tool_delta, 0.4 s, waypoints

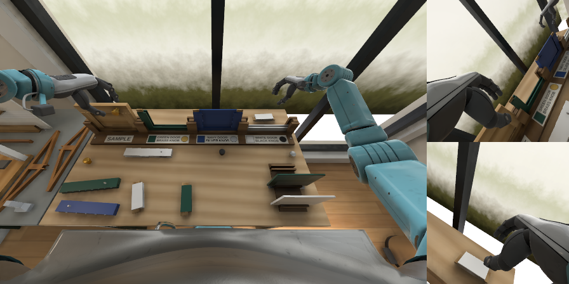R 296 428 537, -35 93 7, -7 -10 99, 48, tips 15 16 124, 24 78 125, 7 78 125. L -338 310 351, 8 98 19, -37 20 -91, 43, tips 15 -18 124, 23 -76 126, 6 -76 125. Base. Head 0 56. Camera 572, 0 83 56, 100 0 0

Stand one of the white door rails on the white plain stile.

R461489608499500501500t500500500i500499500 L500500500500500500501t500500500i500500500m500500500 B500500500
